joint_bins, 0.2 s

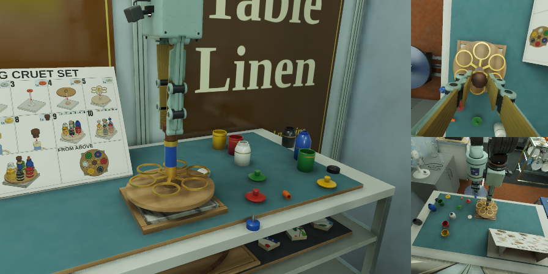R joints -16 33 99 0 47 107, 771 211 203, 0 0 -100, 100 -3 0, 34. Torso joints 161. Camera 174 451 381, 83 -45 -32, -47 -88 3

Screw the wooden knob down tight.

128 128 128 128 128 137 46 128
